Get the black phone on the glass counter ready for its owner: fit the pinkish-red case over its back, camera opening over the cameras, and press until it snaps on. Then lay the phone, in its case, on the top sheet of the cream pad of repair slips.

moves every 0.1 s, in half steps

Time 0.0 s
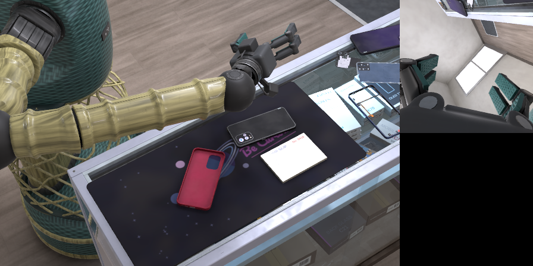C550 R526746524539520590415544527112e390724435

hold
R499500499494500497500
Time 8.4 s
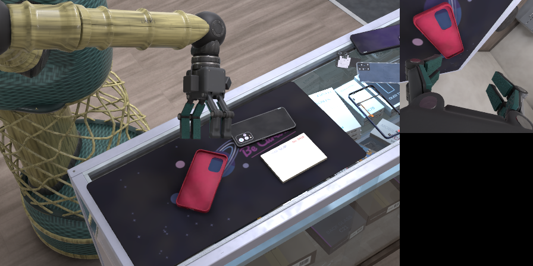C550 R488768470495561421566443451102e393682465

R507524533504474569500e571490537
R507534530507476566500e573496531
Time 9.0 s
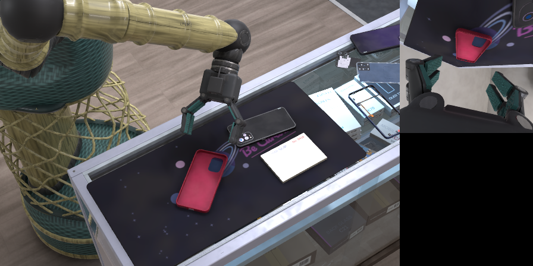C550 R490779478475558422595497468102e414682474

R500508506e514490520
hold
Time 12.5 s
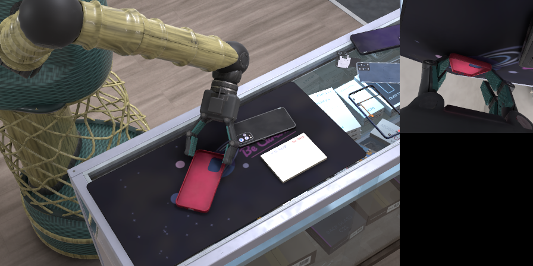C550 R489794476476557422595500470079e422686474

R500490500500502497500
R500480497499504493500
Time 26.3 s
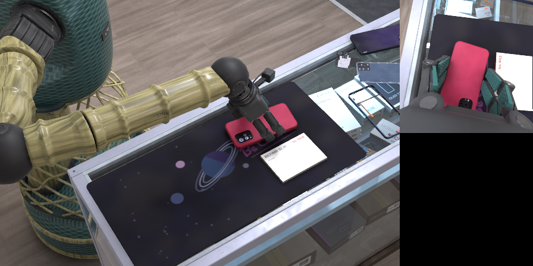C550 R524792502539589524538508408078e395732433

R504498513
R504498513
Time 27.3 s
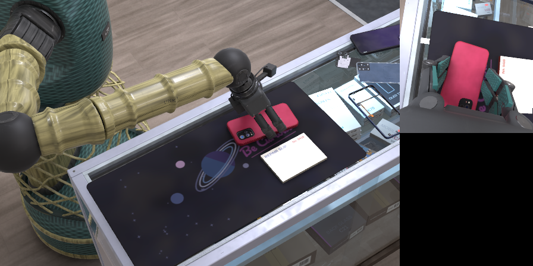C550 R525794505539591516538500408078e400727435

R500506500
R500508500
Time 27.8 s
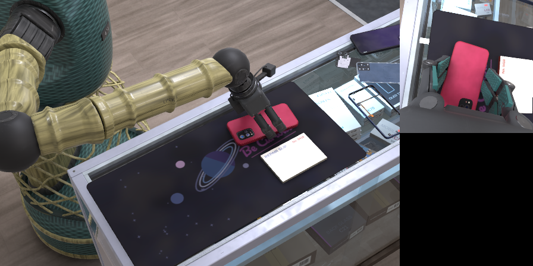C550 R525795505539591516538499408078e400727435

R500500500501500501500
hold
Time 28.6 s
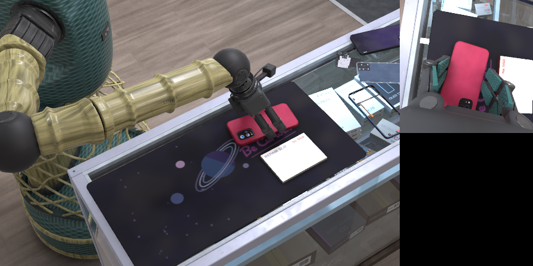C550 R525794505539591516538500408078e399727435

R507474490500498503500
R514468480500496500500
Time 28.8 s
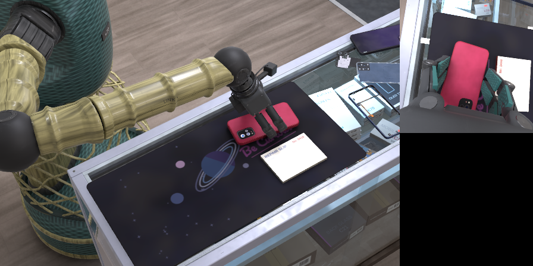C550 R525792503538591517539501408078e399726436

R527468462500492500500
R537474444500490500500
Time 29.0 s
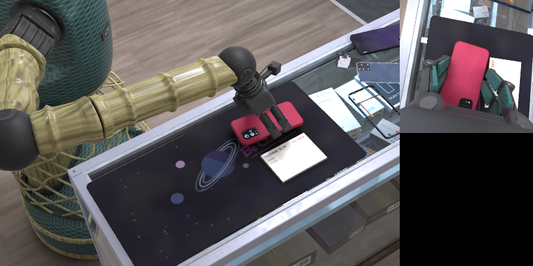C550 R528788499538591518542500409078e399726436

R544488434500488500500e514516497
R546500432500488500500e518522496
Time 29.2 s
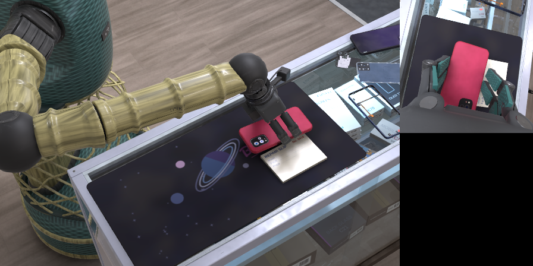C550 R533787492536591520546501411078e401728436

R541510439499490499500
R533512451499492499500
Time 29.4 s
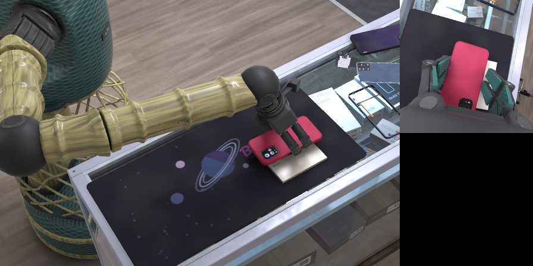C550 R538788485536591521550501413078e403730435

R521510468
R511506480499498499500
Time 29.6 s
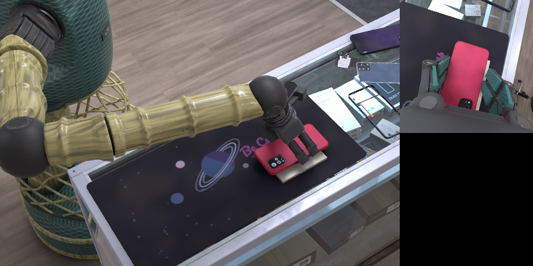C550 R540790480535591522551501414078e405731435

R504500493
hold
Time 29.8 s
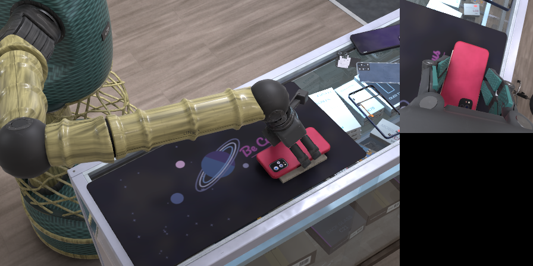C550 R541790479536591522552500414078e405732435

hold
hold
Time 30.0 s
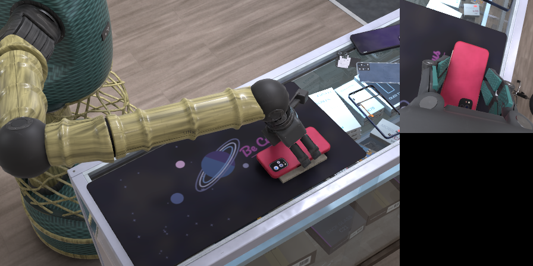C550 R541790479536591522552500414078e405732435

hold
hold
R500502503
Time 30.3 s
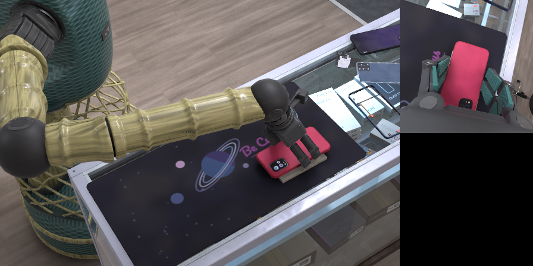C550 R541790479536591522552500414078e405731435

R501508504
R501510504
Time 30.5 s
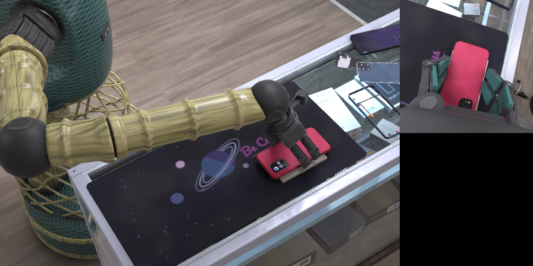C550 R541791480536591522552500414078e405732435

R500508503
R499506501
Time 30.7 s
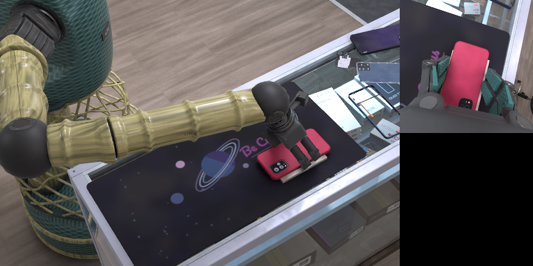C550 R541792480536591522552500414078e405732435

R500506500
R500508500
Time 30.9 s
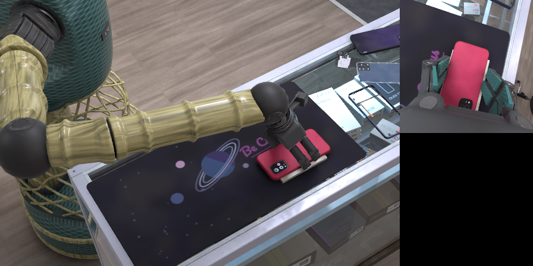C550 R541793480536591521552500414078e405732435

R500498500
hold
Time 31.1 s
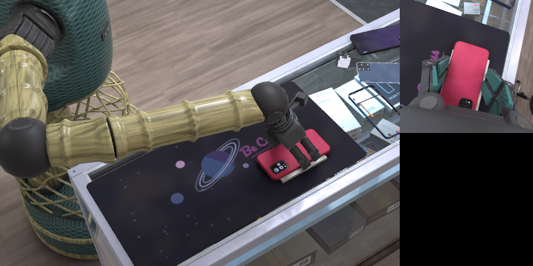C550 R541793480536591522552500414078e405732435

hold
hold
R500498503
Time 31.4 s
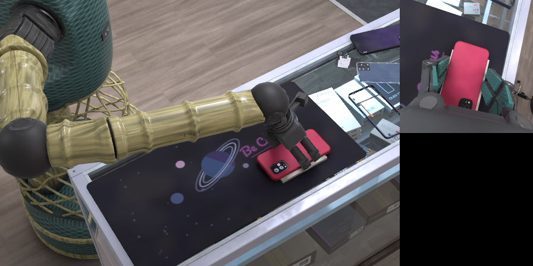C550 R541793480536591522552500414078e405732435

hold
R500500503500500500519
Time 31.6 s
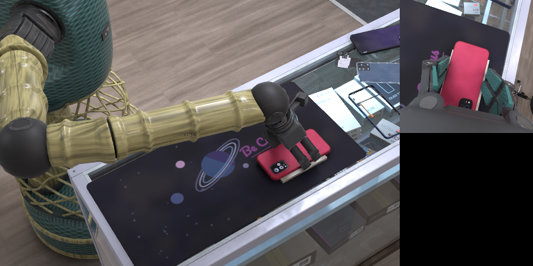C550 R541793480536591522552500414078e405732435

hold
hold
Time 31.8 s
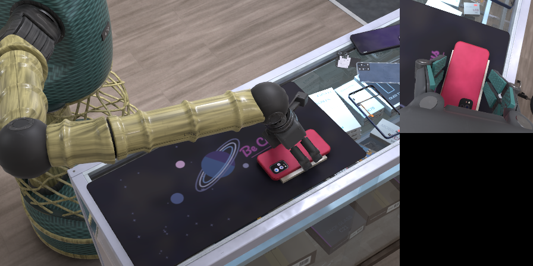C550 R541793480536591522552500414097e405732435

hold
R500496500
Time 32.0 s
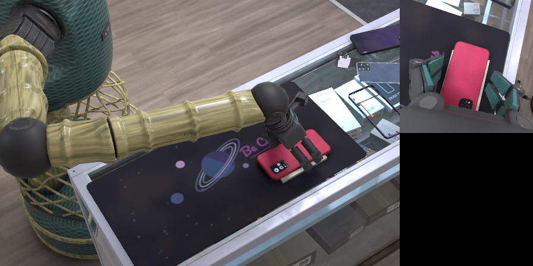C550 R541793480536591522552500414097e405732435

R500490500
R499478501500500500504
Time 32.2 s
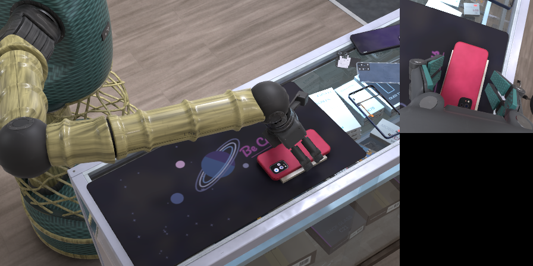C550 R541791479536591522552500414100e405732435

R494460506
R489444508
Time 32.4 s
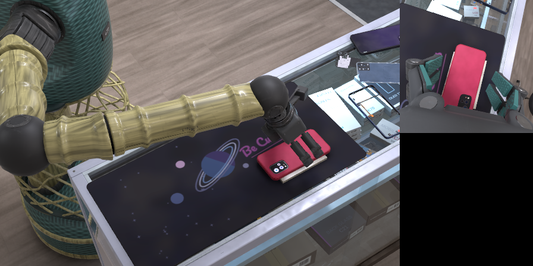C550 R540786480536591522552500414101e404730436

R479430513
R472422514499498501504e479482501
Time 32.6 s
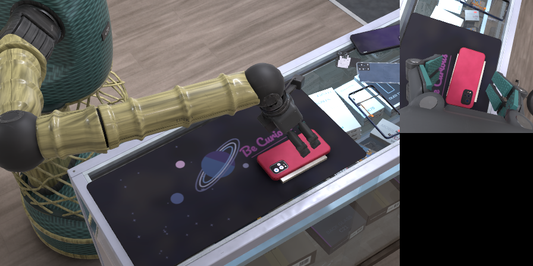C550 R538778481536591522552500414104e402728436

R470424513e480486500
R473438513501500501500
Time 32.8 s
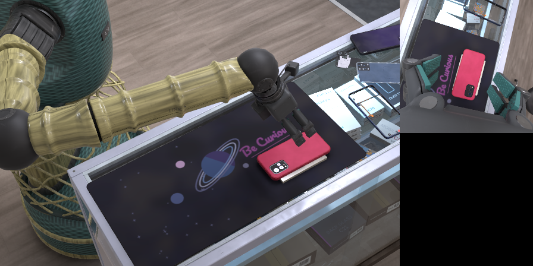C550 R535770483536591521552500415105e400726436

R480456511
R487474507
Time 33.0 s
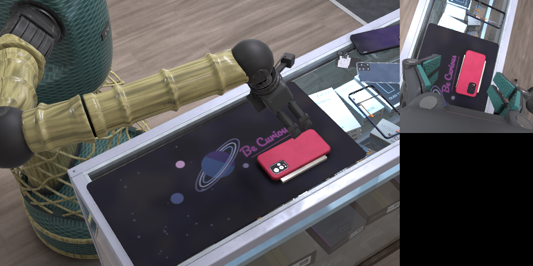C550 R532766484536591522552500414105e398725436

R494488503
R499496501
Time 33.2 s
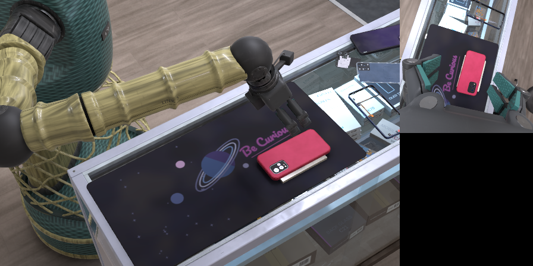C550 R532765484536591522552500415105e397724436

hold
hold
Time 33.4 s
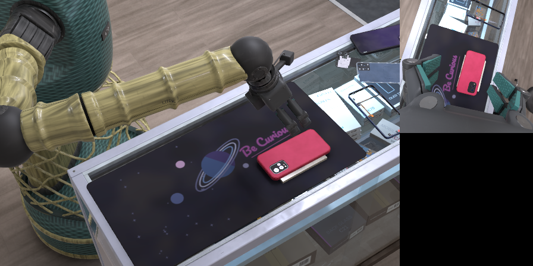C550 R532765484535591522552500415105e397724436

hold
hold
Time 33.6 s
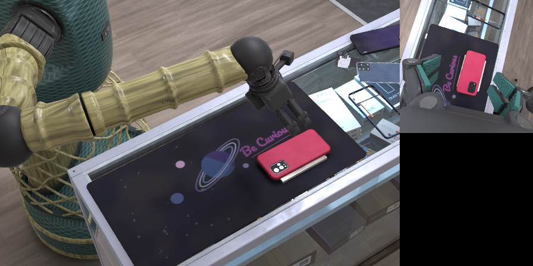C550 R532765484535591522552500415105e397724436

hold
hold
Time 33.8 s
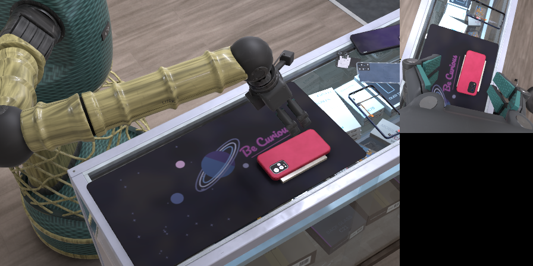C550 R532765484535591522552500415105e397724436

done
